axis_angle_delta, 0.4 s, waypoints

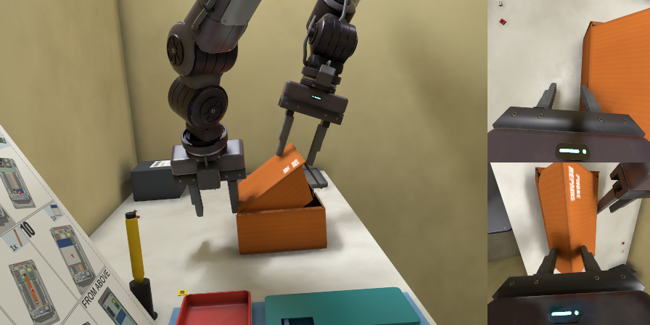R 339 -201 125, 37 1 -93, 93 1 37, 47. L 483 -130 60, -2 -47 -88, -100 0 2, 48. Base. Camera 417 639 278, 2 -98 -19, -100 0 -8

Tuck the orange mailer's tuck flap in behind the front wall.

right position: 0.9 -0.1 -1.8; rotation: -0.14 -0.90 -0.41 0.4; gripper: 4.6
left position: -0.2 -0.1 0.0; rotation: -0.27 0.91 -0.32 0.3; gripper: 4.9
base: 0.0 0.0 0.0
